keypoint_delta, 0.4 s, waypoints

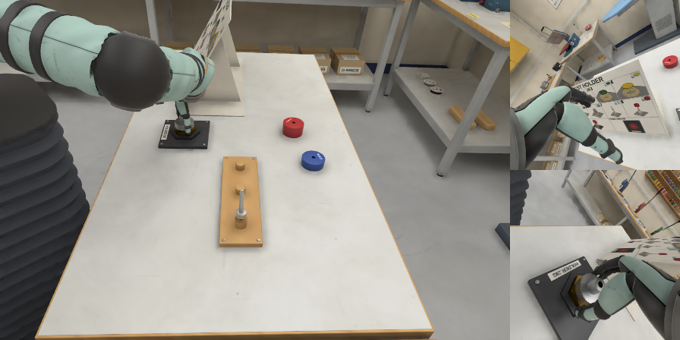R -151 485 758, 1 100 -2, -32 2 95, 53, tips 13 6 104, 20 72 105, 5 72 105. L -222 193 910, 0 100 0, -74 0 -67, 81, tips 13 10 103, 18 -89 104, 3 -90 105. Base. Camera 525, 3 64 77, 100 -5 0

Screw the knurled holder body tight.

R499498499539502548458500460t500502500i500500500m500500500 L499500499501500501501499501 B500500500
